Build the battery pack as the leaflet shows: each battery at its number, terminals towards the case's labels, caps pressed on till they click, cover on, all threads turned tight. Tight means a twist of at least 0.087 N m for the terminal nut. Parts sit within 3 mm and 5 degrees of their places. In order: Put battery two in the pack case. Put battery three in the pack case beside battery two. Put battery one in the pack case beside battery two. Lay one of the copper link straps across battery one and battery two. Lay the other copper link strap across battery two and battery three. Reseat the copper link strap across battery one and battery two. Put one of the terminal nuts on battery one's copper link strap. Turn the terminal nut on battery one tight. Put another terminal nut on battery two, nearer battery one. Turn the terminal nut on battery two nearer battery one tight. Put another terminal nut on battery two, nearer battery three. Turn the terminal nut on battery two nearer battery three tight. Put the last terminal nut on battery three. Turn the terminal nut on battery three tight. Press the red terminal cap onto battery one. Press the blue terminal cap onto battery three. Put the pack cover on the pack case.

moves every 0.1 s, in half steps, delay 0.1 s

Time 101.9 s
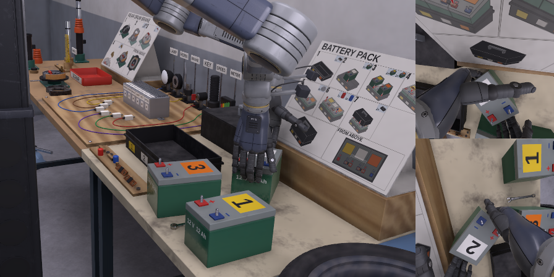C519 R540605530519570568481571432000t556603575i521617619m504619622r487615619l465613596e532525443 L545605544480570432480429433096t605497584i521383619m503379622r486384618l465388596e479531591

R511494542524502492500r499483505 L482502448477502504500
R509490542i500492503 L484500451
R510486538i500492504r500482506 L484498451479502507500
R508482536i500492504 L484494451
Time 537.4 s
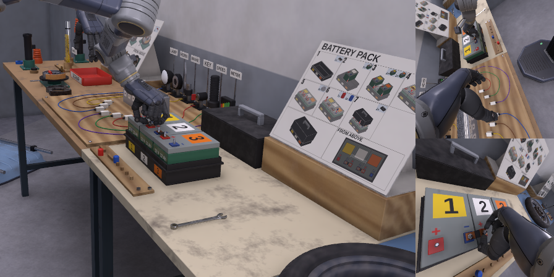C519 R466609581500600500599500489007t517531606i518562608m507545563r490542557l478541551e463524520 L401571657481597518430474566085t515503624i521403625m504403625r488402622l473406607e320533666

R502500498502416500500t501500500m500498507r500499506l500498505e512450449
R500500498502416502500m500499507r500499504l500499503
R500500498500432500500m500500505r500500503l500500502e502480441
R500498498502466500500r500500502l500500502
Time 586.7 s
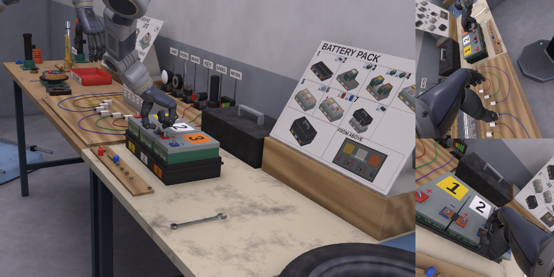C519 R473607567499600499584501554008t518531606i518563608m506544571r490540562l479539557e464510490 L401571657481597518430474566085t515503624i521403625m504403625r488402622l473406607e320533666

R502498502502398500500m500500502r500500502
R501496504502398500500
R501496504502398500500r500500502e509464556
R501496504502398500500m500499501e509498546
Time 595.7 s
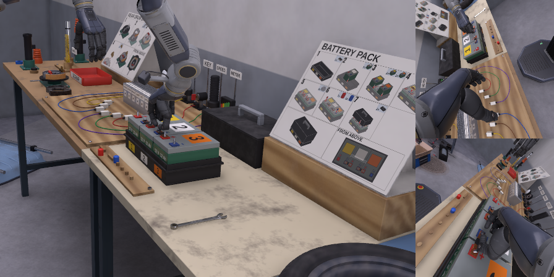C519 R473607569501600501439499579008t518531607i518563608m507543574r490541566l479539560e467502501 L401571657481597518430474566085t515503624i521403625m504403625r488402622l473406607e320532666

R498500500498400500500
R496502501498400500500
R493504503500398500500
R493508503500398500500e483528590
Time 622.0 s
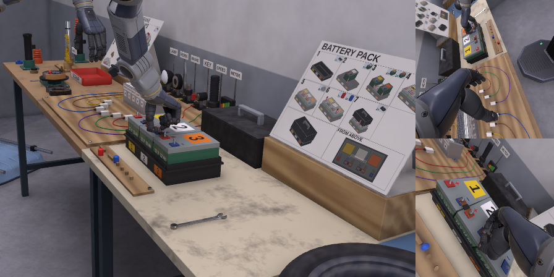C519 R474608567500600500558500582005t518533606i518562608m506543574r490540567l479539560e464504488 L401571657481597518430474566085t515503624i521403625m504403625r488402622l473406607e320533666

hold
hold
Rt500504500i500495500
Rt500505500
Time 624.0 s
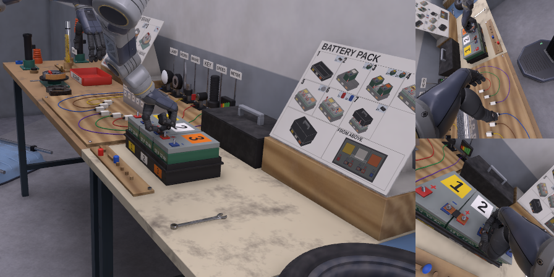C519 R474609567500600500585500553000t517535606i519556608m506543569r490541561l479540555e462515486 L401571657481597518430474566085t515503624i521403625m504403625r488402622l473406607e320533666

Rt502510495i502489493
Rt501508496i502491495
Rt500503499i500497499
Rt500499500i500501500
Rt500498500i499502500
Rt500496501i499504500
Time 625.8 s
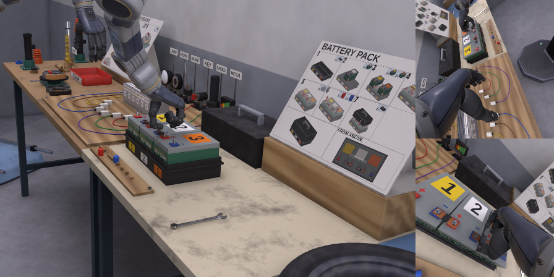C519 R479606567500600500586500552009t517530606i517564608m506543574r491540565l479539559e463512487 L401571657481597518430474566085t515503624i521403625m504403625r488402622l473406607e320533666

R496510497
hold
hold
hold
R495500507
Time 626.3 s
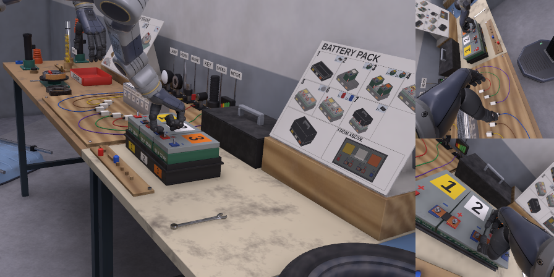C519 R479608566500600500586500552009t517530606i517564608m506543574r491540566l478539560e463513487 L401571657481597518430474566085t515503624i521403625m504403625r488402622l473406607e320533666

R492500513
hold
hold
R496498501t502500500
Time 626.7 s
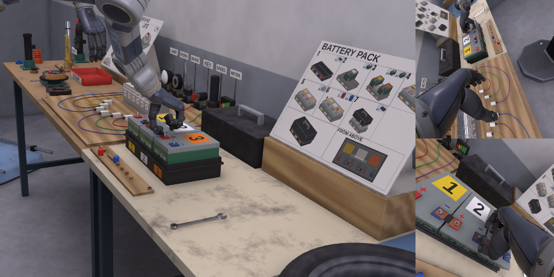C519 R478608568500600500586500552009t516530606i517564608m506543574r491540566l478539560e463514488 L401571656481597518430474566085t515503624i521403625m504403625r488402622l473406607e320533666

Rt503500500
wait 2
R493498505t503500500
R490498509
Rt504500500
hold
Rt505501500
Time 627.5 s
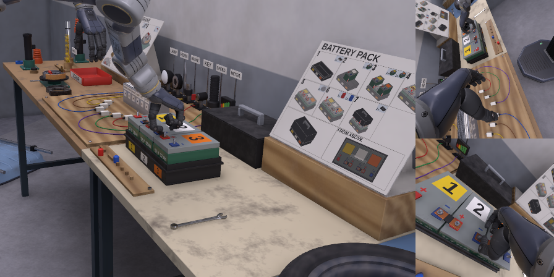C519 R478608568500600500586500551009t515530607i517564608m506543574r491540566l478539560e463514488 L401571656481597518430474566085t515503624i521403625m504403625r488402622l473406607e320533666

Rt506501500
hold
Rt507501500
R493498505t504501499
R496496497t503503499i501497499l501500499
R502492490t502506497i501494497m500500497r499500497l500500497e499488492
R502474488t502509496i502491496l501500497e501472492
R500460486500502500500t500507497m500500497r500500497e500464488
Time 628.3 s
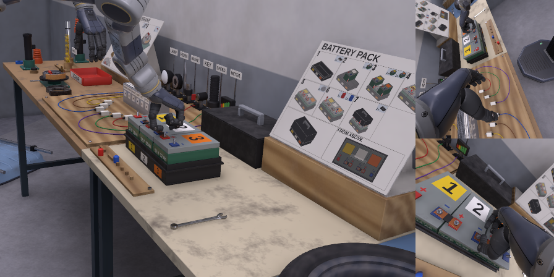C519 R479607567500600500585500552006t518532606i518562607m506543573r490540565l479539559e463513487 L401571657481597518430474566085t515503624i521403625m504403625r488402622l473406607e320533666

R494470461500512500500t499497502i499503502m500500502r500500502l500500502e491476468
R487488429500520500500r500500502l500500502e479494446
R484496410500524500500e469500432
R483498404500526500500m500500502r500500502l500500501e463500431
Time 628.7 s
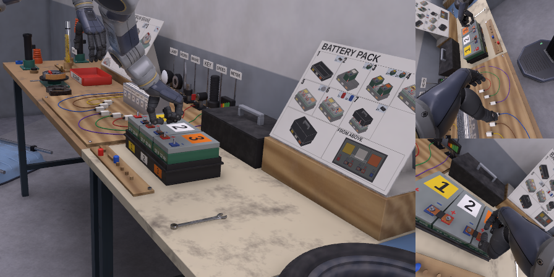C519 R478602559500600500589500545003t517534605i518560607m506543573r490540564l479539559e461508480 L401571657481597518430474566085t515503624i521403625m504403625r488402622l473406607e320533666

R483500404500528500500m500500501e458500432
R483504404500528500500r500500501e454500436
R484518412498528500500
R486538425498530500500
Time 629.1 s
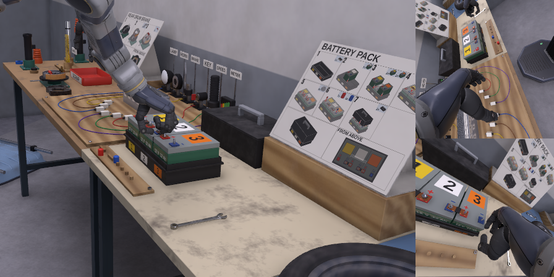C519 R474602537500600501597500525006t517532606i518562608m506543574r490540566l478539560e451508463 L401571656481597518430474566085t515503624i521403625m504403625r488402622l473406607e320533666

R490560450500526500500e455572468
R494572473500522500500e462588488
R496574489500518500500
R498568498498514500500
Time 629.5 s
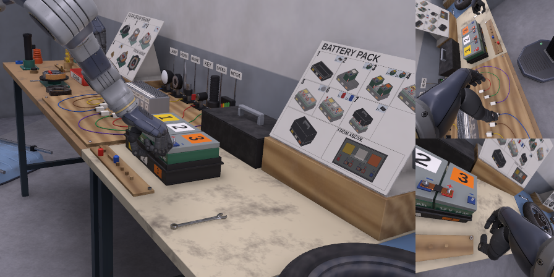C519 R472616526500600501600500504006t517532606i518562608m506543574r490540566l478539560e440526457 L401571656481597518430474566085t515503624i521403625m504403625r488402622l473406607e320533666

R498550500500510500500
R498532500500508500500
R498516500
hold
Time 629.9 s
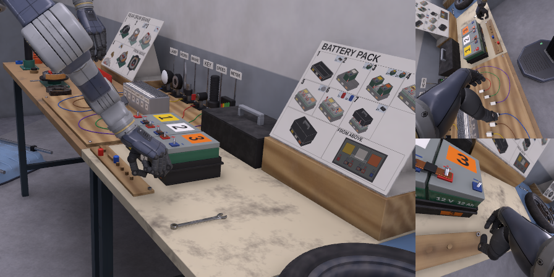C519 R472626525500600501600500497006t517532606i518562608m506543574r490540566l478539560e439533459 L401571657481597518430474566085t515503624i521403625m504403625r488402622l473406607e320533666

hold
hold
R498510500
R496524499
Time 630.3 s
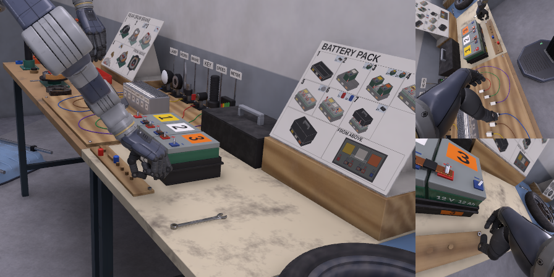C519 R472627526500600500600500496006t517532606i518562608m506543574r490540566l478539560e439534460 L401571656481597518430474566085t515503624i521403625m504403625r488402622l473406607e320533666

R494526499e502514511
R496522497
R498516500
R498510500
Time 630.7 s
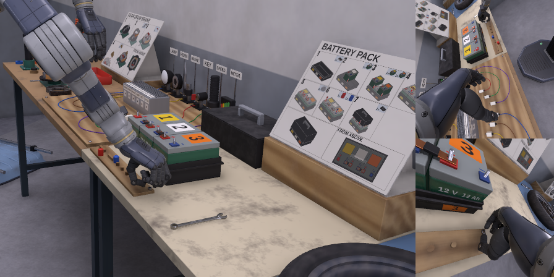C519 R472632526500600500600500496006t517532606i518562608m506543574r490540566l478539560e439536461 L401571656481597518430474566085t515503624i521403625m504403625r488402622l473406607e320533666

R498504500
hold
hold
Rt500504500i500496500
Rt500505500
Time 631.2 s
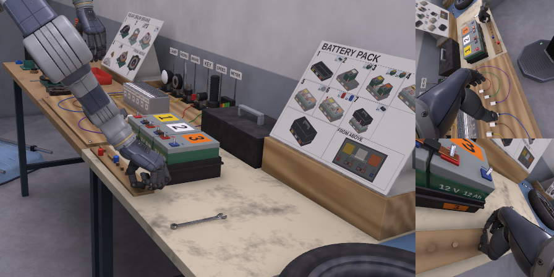C519 R472633526500600500600500496006t517532606i518562608m506543574r490540566l478539560e438537462 L401571656481597518430474566085t515503624i521403625m504403625r488402622l473406607e320533666

Ri500495500
Ri501495500
Rt501499500i501495500
Ri500499499
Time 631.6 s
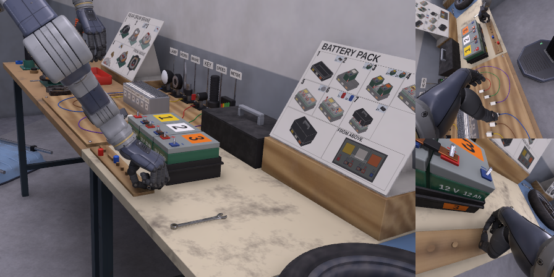C519 R472633526500600500600500496000t517536606i518558608m506543574r490540566l478539560e438537462 L401571656481597518430474566085t515503624i521403625m504403625r488402622l473406607e320533666

Rt501501498i501497497m500500497r500500497l501500498
hold
Rt500504499i500496499m500500497r500500497l501500497
R500490498t500504499m500500497r500500497
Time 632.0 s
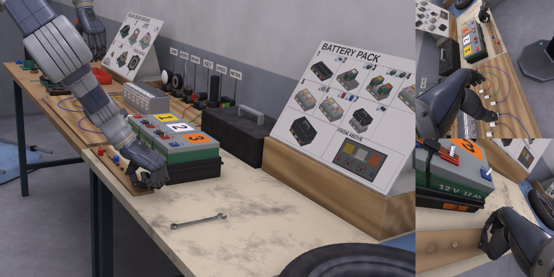C519 R472633526500600500600500496000t518535605i519556607m506543572r490540564l479539558e438537462 L401571656481597518430474566085t515503624i521403625m504403625r488402622l473406607e320533666

R498480498498498500500i500497499m500500497r500500497l500500498
R494474497498492500500i501496498m500500497r500500497l500500498
R492468497500484500500t500504498m500500497r500500497l500500498e491476478
R491454494502470500500e483460465
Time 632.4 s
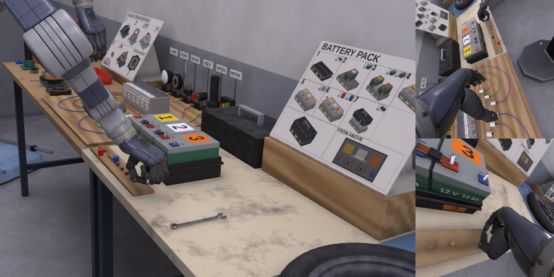C519 R471629525500600499600500501000t518535606i519556608m506543568r490540560l479540555e439535460 L401571657481597518430474566085t515503624i521403625m504403625r488402622l473406607e320533666

R489444494502456500500m500500497r500501498l500501498e481442456
R493440495500440500500e492420462
R498440498500428500500e514392478
R500440500500424500500m500501499r500501499l500501499e529374497
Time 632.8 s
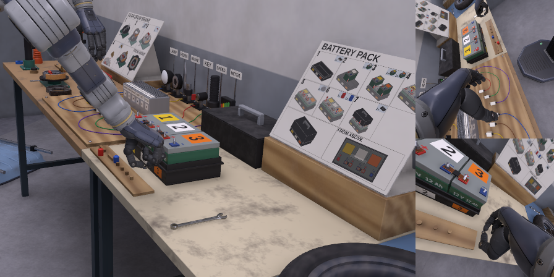C519 R470617524500600499593500538000t517535606i519556608m507543565r490541558l478540553e436522452 L401571656481597518430474566085t515503624i521403625m504403625r488402622l473406607e320533666

R499440504502422500500e532376515
R499444506502420500500
R501452508500420500500
R503466517500422500500
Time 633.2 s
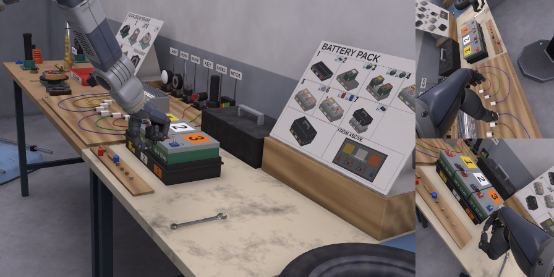C519 R470604525501600500555500584000t517535606i519556608m506544564r490541557l478541552e441496454 L401571657481597518430474566085t515503624i521403625m504403625r488402622l473406607e320532666

R506482525500422502500
R507492532500422502500e541500545
R506496535502420502500e538520541
R504500535502420502500e535540536
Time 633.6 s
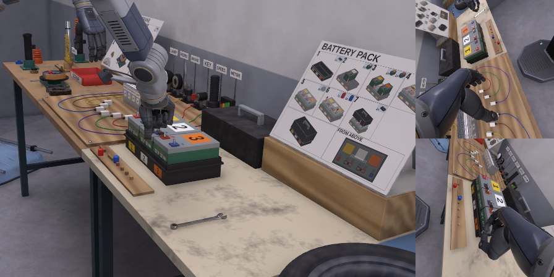C519 R472601531501600500498500600000t517535606i519556608m507544564r490541557l478541552e449489463 L401571657481597518430474566085t515503624i521403625m504403625r488402622l473406607e320533666

R504500535500422500500e533556534
R504498535500422500500e534554542
R505500533500422500500e542544566
R506500535500422500500e544530580
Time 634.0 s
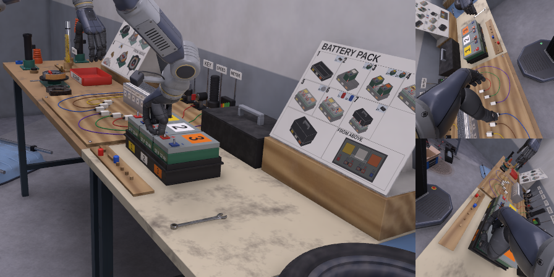C519 R473601539501600500441500581000t517535606i519556608m506544564r490541557l478541552e456499471 L401571656481597518430474566085t515503624i521403625m504403625r488402622l473406607e320532666

R506498535498422500500
R504498535498422502500
R504498535500422500500
R503498533500422500500
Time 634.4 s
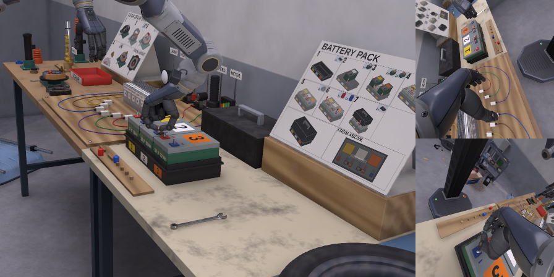C519 R475601547500600500406500533000t517535606i519556608m506544564r490541557l478541552e464504490 L401571657481597518430474566085t515503624i521403625m504403625r488402622l473406607e320533666

R503498533500422500500e511528591
R505498533500422500500e504526588
R505500531498424500500
R506500527498434498500
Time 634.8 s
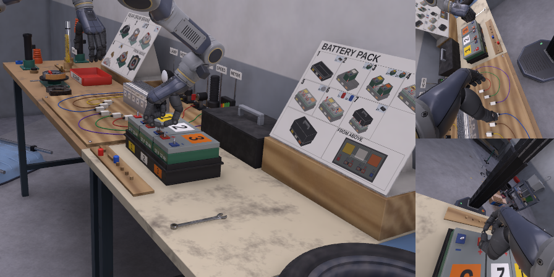C519 R477601556500600500406500467000t517535606i519556608m506544564r490541557l478541552e467509514 L401571657481597518430474566085t515503624i521403625m504403625r488402622l473406607e320533666

R502504523500446498500
R502512514500464500500
R499520504500482500500
hold
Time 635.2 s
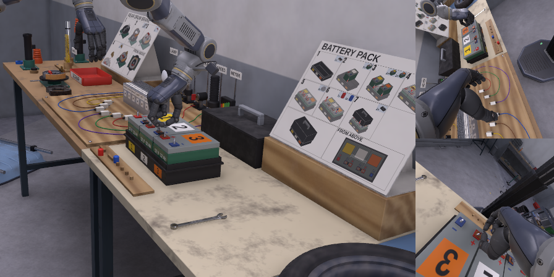C519 R477603559500600500419500442000t517535606i519556608m506544564r490541557l478541552e466510523 L401571657481597518430474566085t515503624i521403625m504403625r488402622l473406607e320533666

R500504498500498498500
hold
hold
R496500499492502497500
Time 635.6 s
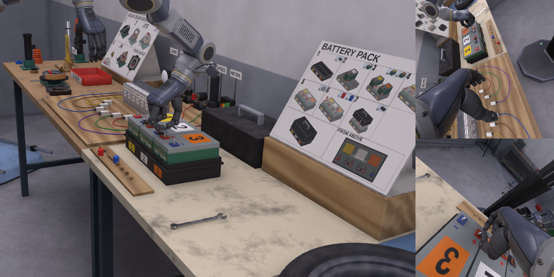C519 R478604559500600500420500440000t517535606i519556608m506544564r490541557l478541552e465511524 L401571657481597518430474566085t515503624i521403625m504403625r488402622l473406607e320533666

R496500499485502493500
R498502500485500491500
R498504500489500492500
R498508498
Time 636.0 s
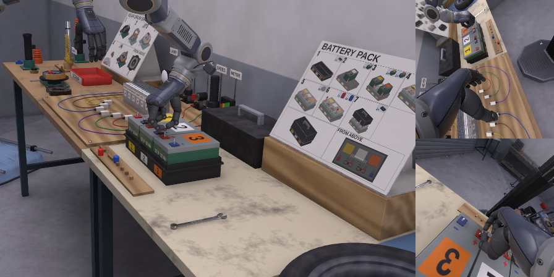C519 R478604559505599491420499441000t517535606i519556608m506544564r490541557l478541552e464512528 L401571657481597518430474566085t515503624i521403625m504403625r488402622l473406607e320533666

R499510496498500500500
R499512496
R498510498
hold
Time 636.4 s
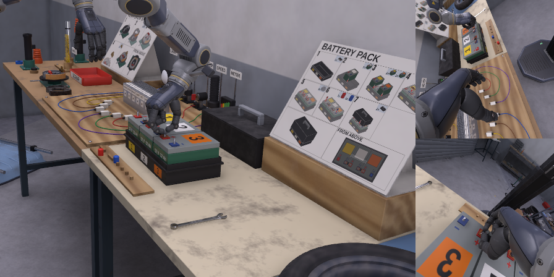C519 R478607559506599489419498441000t517535606i519556608m506544564r490541557l478541552e464514530 L401571657481597518430474566085t515503624i521403625m504403625r488402622l473406607e320533666

hold
R500500498513542504500
R501500496525584508500
R503500494520598503500
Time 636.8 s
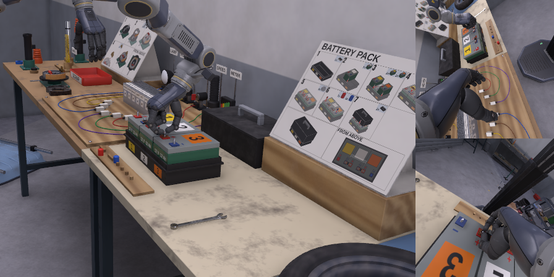C519 R477607560502600495409500459000t517536606i519556608m506544564r490541557l478541552e464515527 L401572657481597518430474566085t515503624i521403625m504403625r488402622l473406607e320533666

R503500494508598501500
R503500496502600500500
R501500496500600500500e497496410
R501500496500598500500
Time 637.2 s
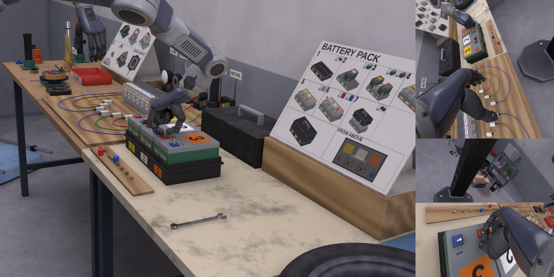C519 R478607560500600500405500532000t517536606i519556608m507544564r490541557l478541552e466516506 L401571657481597518430474566085t515503624i521403625m504403625r488402622l473406607e320533666

R501500496500598500500
R501500496500598500500
R499500494500598500500
R499500494502600500500
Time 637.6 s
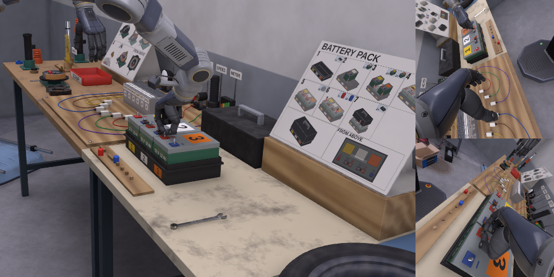C519 R479607560500600499451501587000t517536606i519556608m507544564r490541557l478541552e463513487 L401571656481597518430474566085t515503624i521403625m504403625r488402622l473406607e320533666

R499500496502600500500
R496500497500598500500
R494498499500594500500
R496498499502570500500e518440566
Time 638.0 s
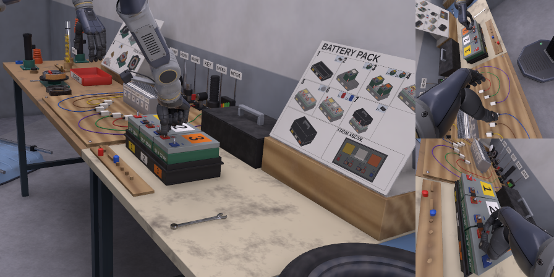C519 R479607559499600500523500597000t517535606i519556608m507544564r490541557l478541552e462501482 L401571656481597518430474566085t515503624i521403625m504403625r488402622l473406607e320533666

R496498497500546498500t502504498r499501500e507480532
R497500495498536498500
R496500497498532500500e505496517
R496500497500532500500
